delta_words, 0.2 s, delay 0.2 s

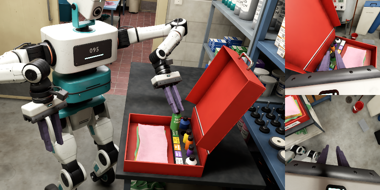R -243 604 655, 14 98 -10, -57 0 -82, 32. L 208 608 923, 39 66 -65, -86 0 -52, 21. Base. Camera 780, 4 51 86, 100 -9 0

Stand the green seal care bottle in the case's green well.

R right 0 L right 20 down 3 away 3 ccw 13 close 6 B500500500
